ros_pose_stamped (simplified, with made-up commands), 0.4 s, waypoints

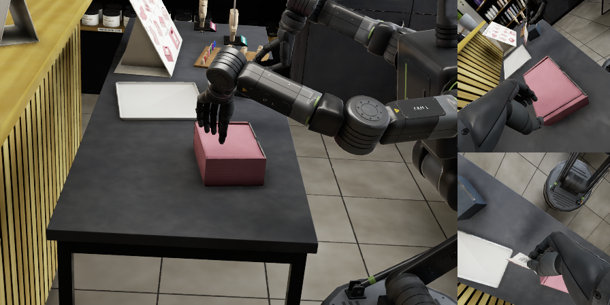R 482 -236 993, 81 -23 -54, -53 11 -84, 0, tips 16 41 125, 22 50 126, 4 53 124, -12 47 122, -28 49 109. L 630 88 933, 0 1 -100, 1 100 1, 36, tips 15 -21 124, 21 -72 126, 4 -72 125, -13 -73 122, -28 -75 109. Base. Camera 921 1582 1614, -19 -88 -43, -98 17 7
right_pose: {position: {x: 0.4821, y: -0.2364, z: 0.9926}, orientation: {x: -0.542, y: 0.690, z: -0.387, w: 0.283}}
right_gripper: {position: 0.0000}
right_thumb: {thumb_x: 0.0157, thumb_y: 0.0415, thumb_z: 0.1247}
right_index: {index_x: 0.0223, index_y: 0.0505, index_z: 0.1257}
right_middle: {middle_x: 0.0044, middle_y: 0.0534, middle_z: 0.1244}
right_ring: {ring_x: -0.0124, ring_y: 0.0470, ring_z: 0.1219}
right_little: {little_x: -0.0276, little_y: 0.0489, little_z: 0.1093}
left_pose: {position: {x: 0.6297, y: 0.0879, z: 0.9330}, orientation: {x: -0.006, y: -1.000, z: -0.005, w: 0.001}}
left_gripper: {position: 0.0359}
left_thumb: {thumb_x: 0.0152, thumb_y: -0.0214, thumb_z: 0.1243}
left_index: {index_x: 0.0207, index_y: -0.0724, index_z: 0.1256}
left_middle: {middle_x: 0.0040, middle_y: -0.0722, middle_z: 0.1250}
left_ring: {ring_x: -0.0125, ring_y: -0.0726, ring_z: 0.1215}
left_little: {little_x: -0.0276, little_y: -0.0747, little_z: 0.1093}
base: {forward: 0.0000, left: 0.0000, turn_left: 0.000}

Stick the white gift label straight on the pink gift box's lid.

right_pose: {position: {x: 0.5356, y: -0.0832, z: 0.9719}, orientation: {x: -0.612, y: 0.629, z: -0.363, w: 0.314}}
right_gripper: {position: 0.0001}
right_thumb: {thumb_x: 0.0190, thumb_y: 0.0624, thumb_z: 0.1163}
right_index: {index_x: 0.0196, index_y: 0.0364, index_z: 0.1200}
right_middle: {middle_x: 0.0047, middle_y: 0.0471, middle_z: 0.1213}
right_ring: {ring_x: -0.0124, ring_y: 0.0469, ring_z: 0.1219}
left_pose: {position: {x: 0.6296, y: 0.0883, z: 0.9328}, orientation: {x: -0.006, y: -1.000, z: -0.004, w: 0.000}}
left_gripper: {position: 0.0363}
left_thumb: {thumb_x: 0.0154, thumb_y: -0.0208, thumb_z: 0.1246}
left_ring: {ring_x: -0.0126, ring_y: -0.0724, ring_z: 0.1215}
left_little: {little_x: -0.0272, little_y: -0.0745, little_z: 0.1093}
